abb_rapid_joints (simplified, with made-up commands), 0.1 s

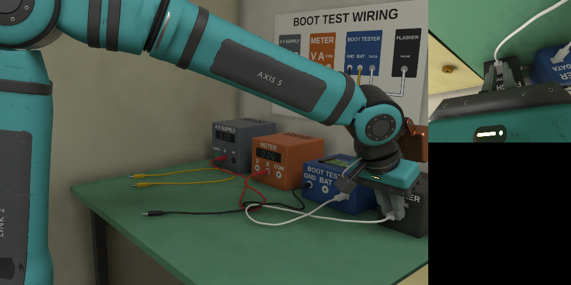R joints 11 1 111 19 42 -37, 739 -78 51, 47 13 -87, -27 96 0, 14. Camera 153 -617 344, 36 91 -22, 93 -37 0
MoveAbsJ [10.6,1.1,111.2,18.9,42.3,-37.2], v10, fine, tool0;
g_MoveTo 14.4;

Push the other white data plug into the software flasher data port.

MoveAbsJ [10.3,1.8,110.6,19.3,41.6,-37.3], v40, fine, tool0;
g_MoveTo 0.0;
